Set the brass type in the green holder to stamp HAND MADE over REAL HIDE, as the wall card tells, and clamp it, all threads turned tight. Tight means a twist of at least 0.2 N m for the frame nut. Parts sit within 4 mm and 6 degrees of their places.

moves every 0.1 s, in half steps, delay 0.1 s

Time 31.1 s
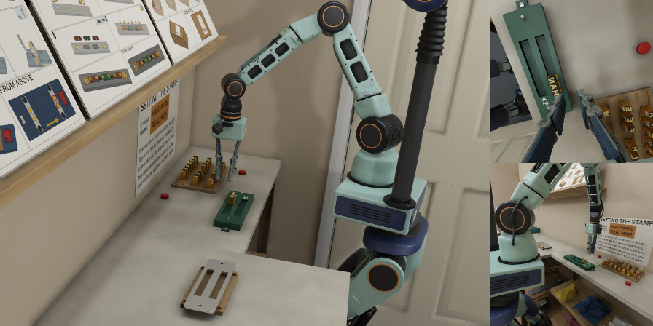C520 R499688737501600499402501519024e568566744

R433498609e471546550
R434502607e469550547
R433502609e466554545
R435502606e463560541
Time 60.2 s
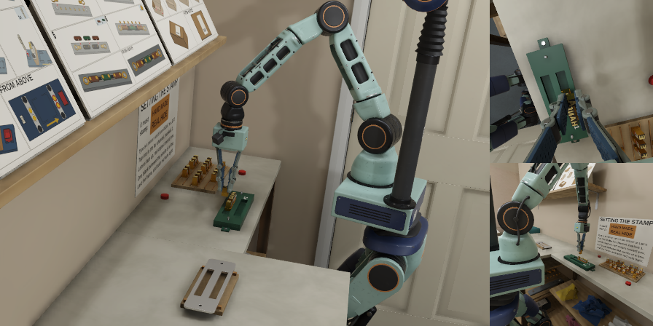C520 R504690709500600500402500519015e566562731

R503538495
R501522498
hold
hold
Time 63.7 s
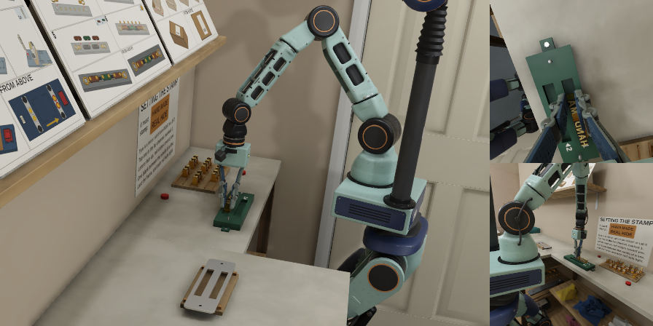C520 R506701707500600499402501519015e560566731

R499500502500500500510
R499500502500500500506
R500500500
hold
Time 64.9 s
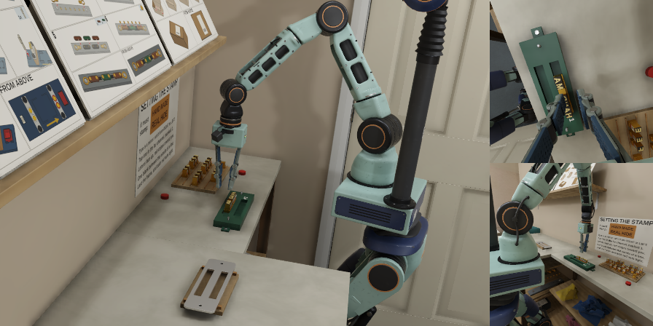C520 R500688723501600499402501518024e567563736

R451498618500498500500e487532560
R451502618e483534555
R451500618e481538550
R450500620502498501500e480542548
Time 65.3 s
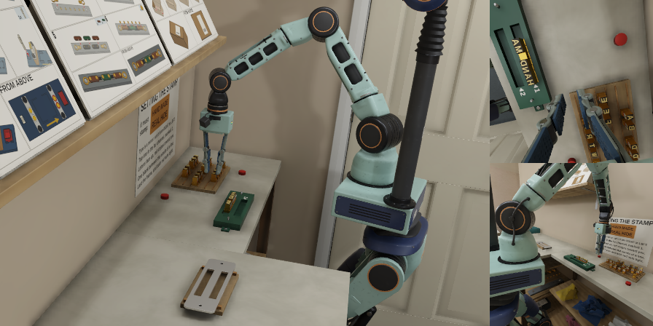C520 R491688745501600499402501517024e564569746

R449502621e478548547
R448502618e474554545
R450504615e472560542
R454512610e470566538
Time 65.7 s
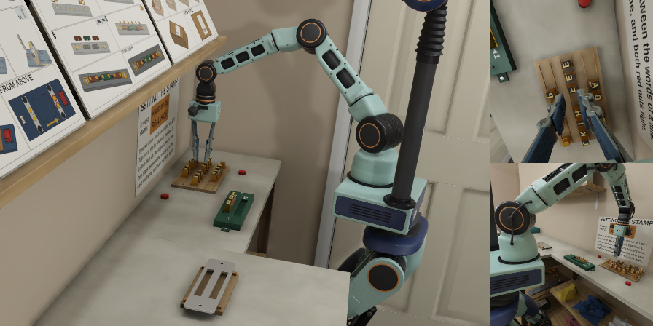C520 R479688775501600499401501516024e557584759

R459522594503498502500e470566531
R471528562
R486528531
R494516510
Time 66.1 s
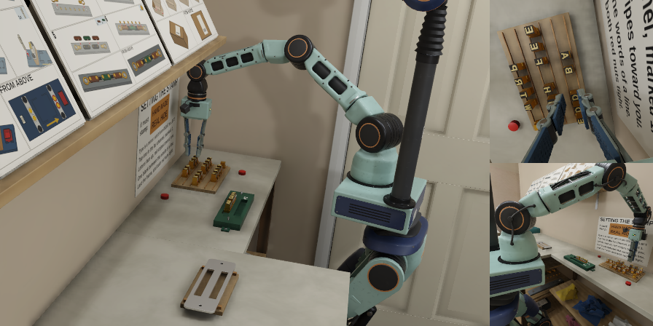C520 R473693789501600499401501515024e552596765

hold
R498500499
hold
R500504500
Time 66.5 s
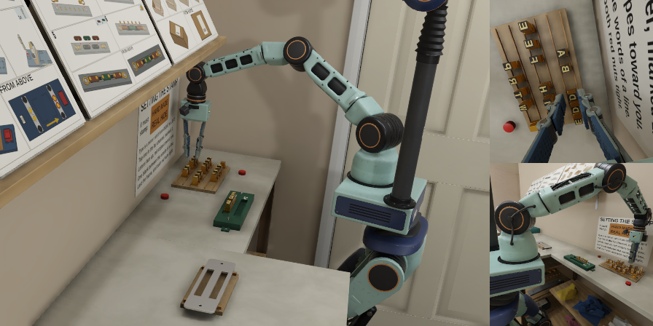C520 R473694790500600500401500515024e551596764

R498516499
R498526499
R498530499
R500524500499500502500
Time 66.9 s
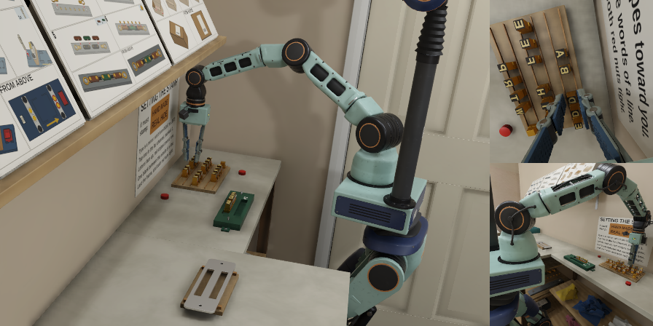C520 R472698790501600500401500515024e551597765

R500514500
hold
hold
R500498500500500500488
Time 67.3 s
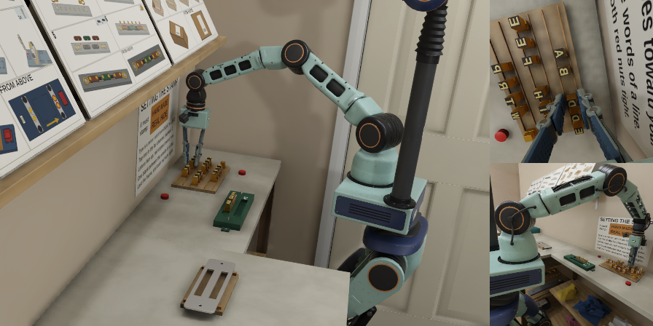C520 R472701790500600500401500515024e550599765

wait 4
R500500500500500500496
hold
hold
R500486500
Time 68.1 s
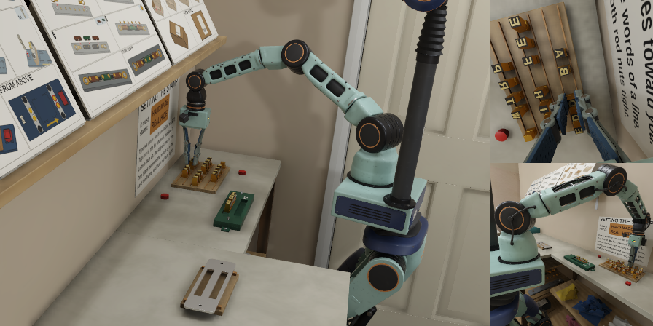C520 R472700790500600500401500516015e550599765

R500470500
R500460500
R502458497
R506458483
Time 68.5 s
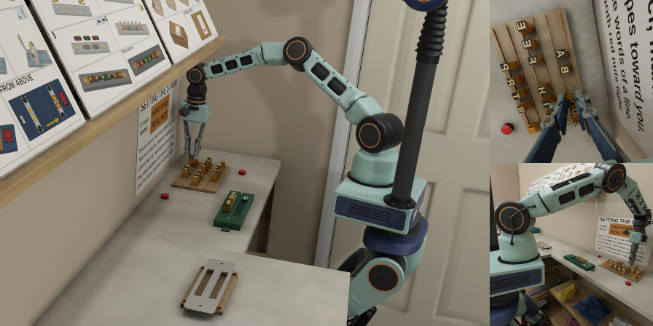C520 R472694790500600500401500515015e551596764

R514460462
R528468428
R539480397e534434467
R547490381499502497500e533436462
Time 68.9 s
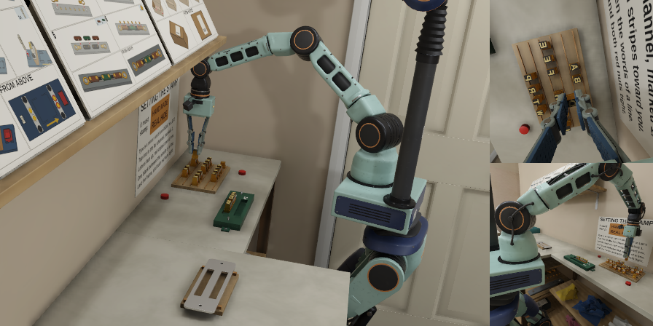C520 R476687778499600500401499516015e555587760

R548496379e526444457
R545498380e524450454
R548500377498502499500e520456452
R548500377498502499500
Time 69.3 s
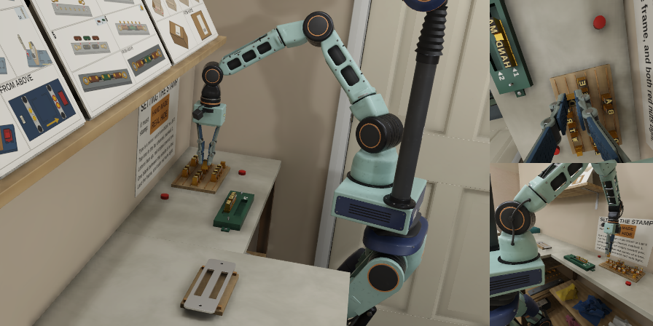C520 R486686752500600500401500517015e562573751

R548500377
R548500377498502499500
R547502378
R544508382
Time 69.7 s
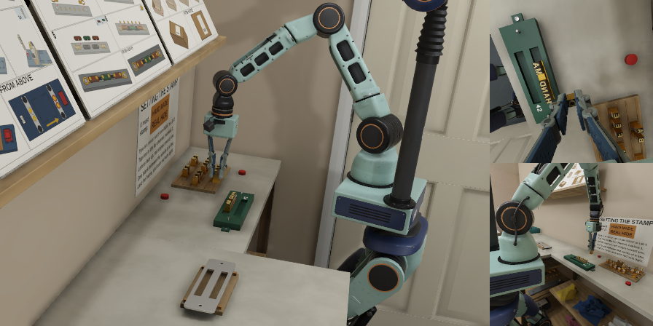C520 R497686725500600500402500518015e566565739

R542516390498502499500e497492463
R531530418e486502477
R519540450
R507542476
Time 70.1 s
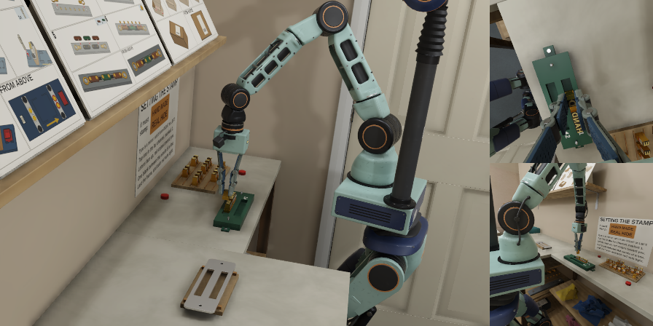C520 R504691704500600500402500519015e565562730

R503536495498500499500
R500522500
hold
hold
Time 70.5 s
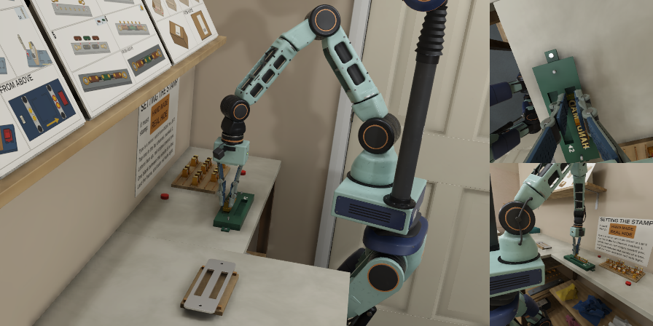C520 R505698702501600499402501519015e561565729

hold
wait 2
R501502503
R501506506
R501508506
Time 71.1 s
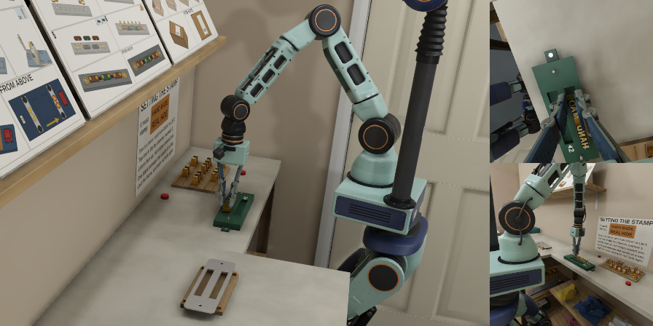C520 R505698702501600499402501519015e561565729

R501506503
R500504500
R498506499
R500508500
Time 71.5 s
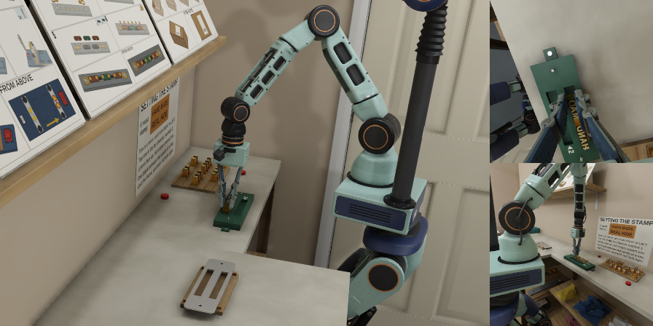C520 R505699703501600499402501519015e560566729

R499508502
R500506504
R501506506
hold
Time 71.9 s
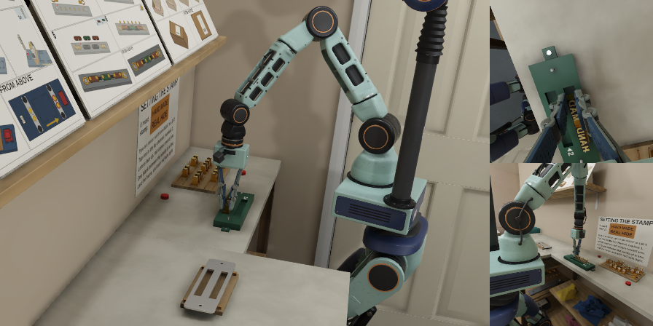C520 R505701703501600499402501519015e559567730

hold
R500502504500500500510
R500502504500500500506
hold
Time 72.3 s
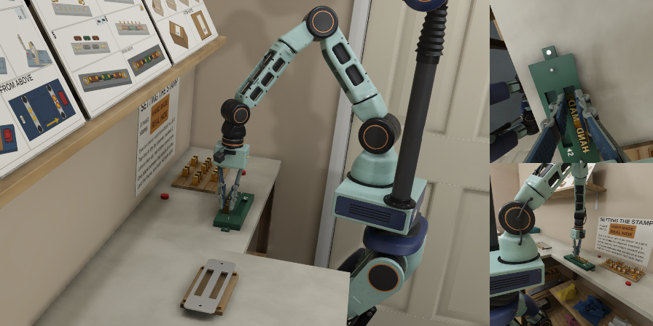C520 R505701704500600499402501519019e559567730

hold
R501498498
R501482498
R501464503500500500503
R493454515
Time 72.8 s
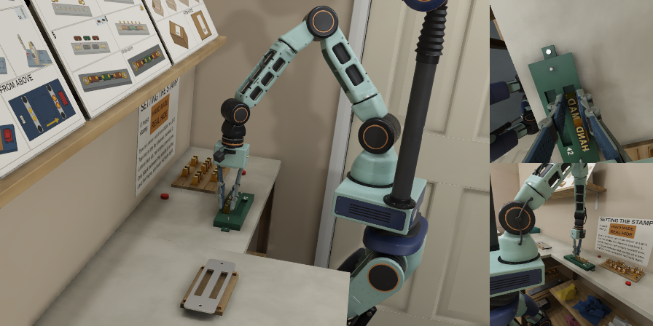C520 R505700704501600499402501519021e560566730

R482452529
R467462557
R453472581501500498500e499512539
R443486601e487524548
